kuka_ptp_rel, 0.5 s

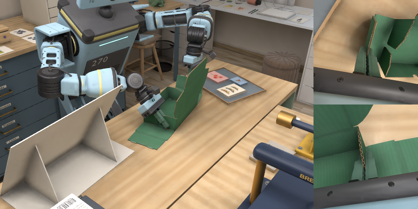R joints 118 39 -97 102 -131 56 -118, 650 -132 26, 68 21 -70, 29 -96 0, 2. L joints 132 37 -96 98 103 -80 77, 531 141 76, 5 -18 -98, 29 -94 19, 2. Torso joints 381. Base. Camera 1446 -962 808, -61 60 -52, 70 72 0

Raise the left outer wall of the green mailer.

R: PTP_REL {A1 -0.04, A2 0.00, A3 0.02, A4 -0.05, A5 0.01, A6 -0.03, A7 -0.05}
R: GRIP(0.0)
L: PTP_REL {A1 3.61, A2 -16.49, A3 0.01, A4 -16.24, A5 2.81, A6 -11.75, A7 0.57}
L: GRIP(0.1)
